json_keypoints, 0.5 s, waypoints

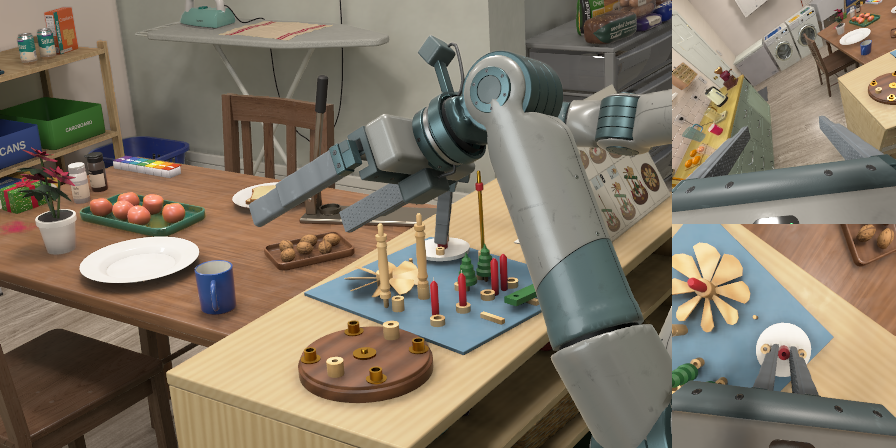R 779 -464 51, 13 4 -99, 28 -96 0, 20. L 460 553 491, 86 1 -52, -21 -91 -36, 128. Base. Camera -105 1473 876, 47 -81 -35, -88 -47 -9
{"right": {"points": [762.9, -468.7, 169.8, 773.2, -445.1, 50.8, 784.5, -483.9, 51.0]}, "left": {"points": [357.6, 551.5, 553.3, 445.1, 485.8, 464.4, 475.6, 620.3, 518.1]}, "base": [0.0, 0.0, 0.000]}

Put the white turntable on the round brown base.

{"right": {"points": [775.4, -404.8, 243.1, 786.8, -389.4, 124.3, 795.0, -407.7, 124.4]}, "left": {"points": [357.3, 551.7, 553.1, 444.9, 486.0, 464.3, 475.2, 620.5, 518.1]}, "base": [0.0, -0.2, 0.000]}
